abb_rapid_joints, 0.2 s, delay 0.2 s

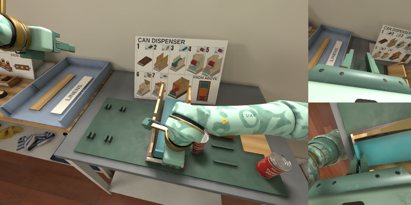R joints 87 17 -93 121 -139 100 -17, 344 9 73, 5 13 -99, 100 0 5, 7. L joints 103 86 -73 132 86 -81 75, 503 367 325, 82 1 -57, 2 -100 0, 36. Torso joints 292. Base. Camera 163 16 507, 67 14 -73, 20 -98 0
T_ROB_R: MoveAbsJ [87.4,17.0,-93.4,120.9,-138.6,100.2,-16.6], vmax, fine, tool0;
T_ROB_R: g_MoveTo 6.8;
T_ROB_L: MoveAbsJ [103.1,85.8,-73.0,132.0,85.8,-81.0,74.7], vmax, fine, tool0;
T_ROB_L: g_MoveTo 35.8;
Set_torso [291.6];
Set_base [0.0,0.0,0.0];

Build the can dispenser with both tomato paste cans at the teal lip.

T_ROB_R: MoveAbsJ [88.8,13.8,-95.6,118.8,-139.1,102.9,-16.0], vmax, fine, tool0;
T_ROB_R: g_MoveTo 0.0;
T_ROB_L: MoveAbsJ [103.1,85.8,-73.0,132.1,85.8,-81.1,74.8], vmax, fine, tool0;
